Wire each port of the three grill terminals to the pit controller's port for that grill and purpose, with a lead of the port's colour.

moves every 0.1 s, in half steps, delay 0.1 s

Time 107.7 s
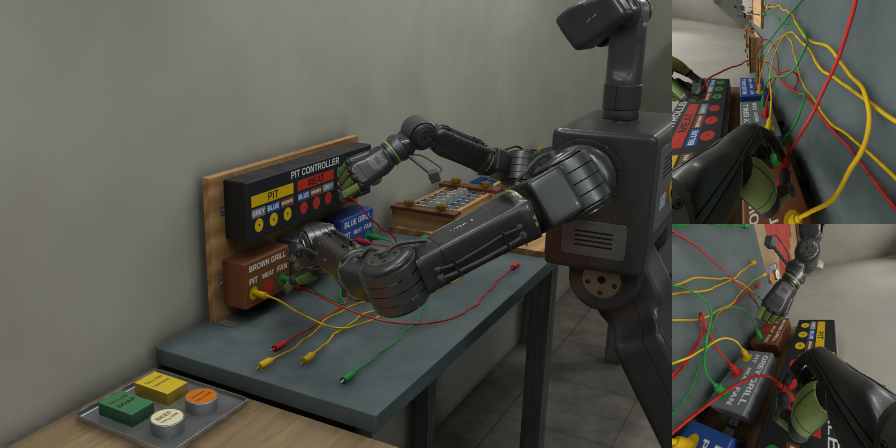C516 R503610682442571540443500418002t517534606i518558608m507545563r490543556l478542551e610601706 L475649635438571535451500413002t518466606i520442608m507455563r489457556l478458551e521604529

Rt501509496i502492495 L500498500t501496499i500505497
R503498501500500500500t501505498i501494497
Rt501504498i501495497
Lt500495498m500500501
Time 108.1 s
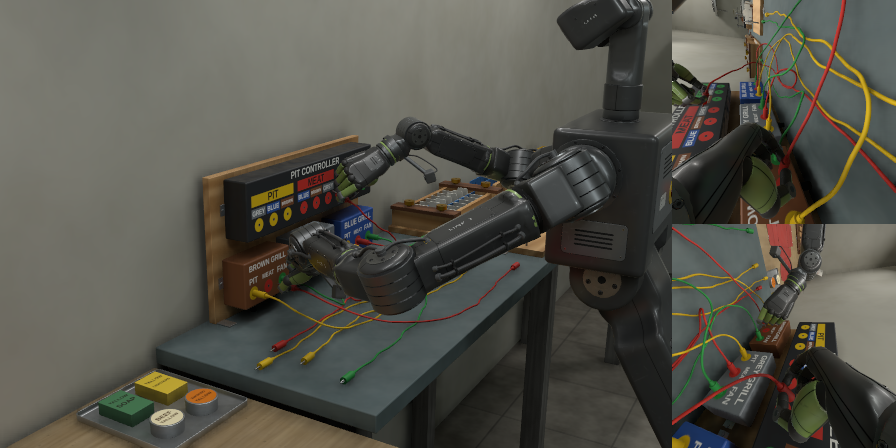C516 R501611683440570538447500415002t517534606i518558608m507545563r490543556l478542551e609601705 L473650636440571538447500415003t518466607i519442608m507455562r489457556l478458551e520605531

hold
Ri501496498 L503498501
hold
R503500501499500498500 L500498500
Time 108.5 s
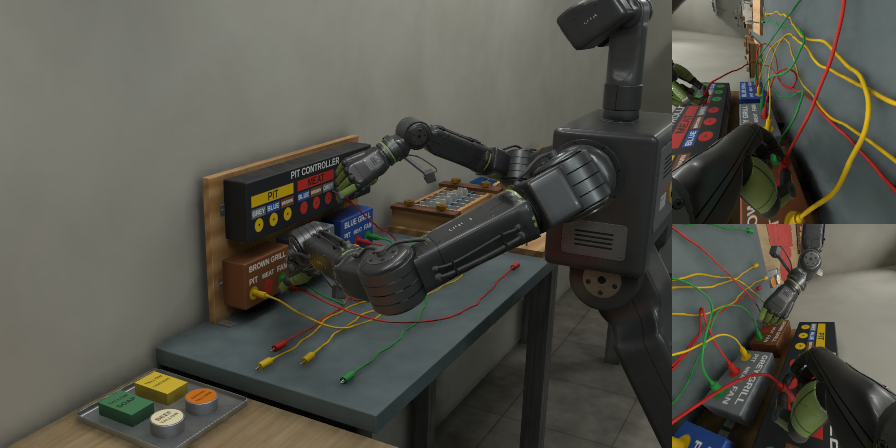C516 R501611683440571538447500415002t518534606i518558608m507545563r490543556l478542551e609601705 L473650636440571538447500415003t518466606i518442608m507455563r489457556l478458551e520605531

R500504504497498495500 L494500502
R499506510495496492500 L487502501500502500500
R498508511493496490500 L483502504
R498508511493496490500 L485502503
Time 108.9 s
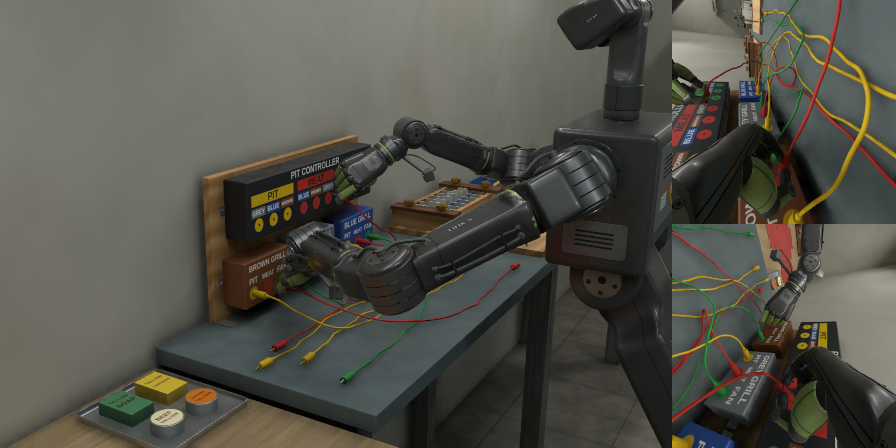C516 R501612685443574534449500414002t518534606i519558608m507545563r490543556l478542551e608600705 L471651636440571538446500416003t518466606i518442608m507455563r489457556l478458551e520605533

R500508512493496490500 L491500504
R499508510495498492500 L495498503
R499504506 L497496502
R498498504 L497496502
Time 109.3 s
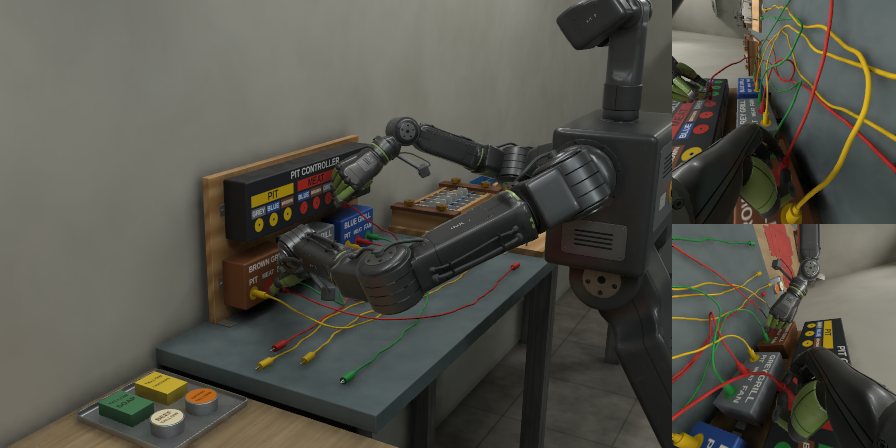C516 R500615686447580529451499413002t518534606i519558608m507545563r490543556l478542551e606599704 L469651637441571538446500416003t518466606i518442608m507455563r489457556l478458551e520606535

R498496504500500500500 L495496503
R498496504 L498496504
R499496503 Li501506497
R500492500 Lt499494497i501507496
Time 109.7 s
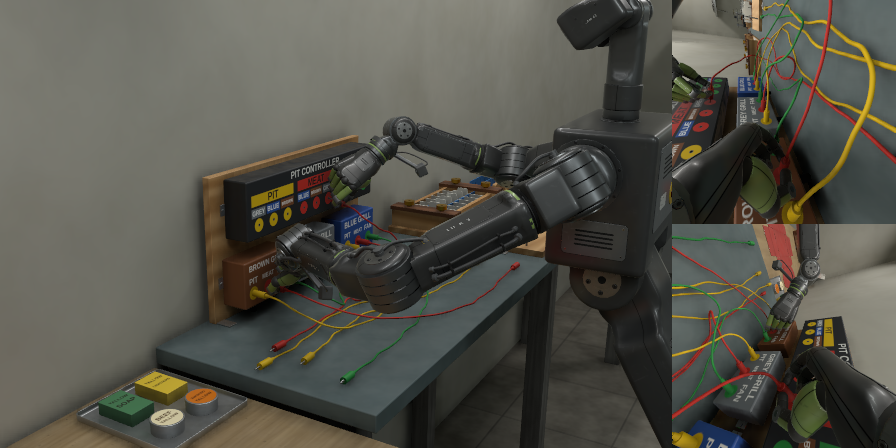C516 R499615687447580529451499413003t518534606i519558608m507545563r490543556l478542551e605598704 L468651638440571538446500416003t518466606i518442608m507455563r489457556l478458551e520606536

R499492503 Lt499493497i501508496
R499492503t500505498i501495497 Lt500492497i502509495
R501492502t500506497i501494496 Lt500491496
R500492500t500508497i501492496 Lt500490496i502511494
